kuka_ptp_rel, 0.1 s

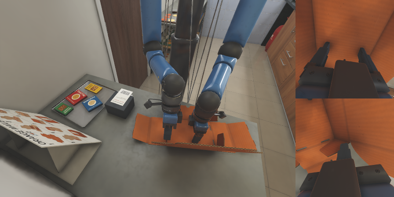R joints -15 2 100 -7 -80 -72, 520 -124 96, 39 -3 -92, 92 -5 39, 0. L joints -28 11 77 0 -88 -64, 448 15 15, 0 0 -100, -100 5 0, 80. Torso joints 810. Base. Camera 791 -178 610, -68 -6 -73, -6 100 -2

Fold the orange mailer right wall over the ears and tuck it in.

R: PTP_REL {A1 -0.79, A2 -1.44, A3 1.28, A4 -0.56, A5 0.43, A6 0.83}
L: GRIP(80.4)
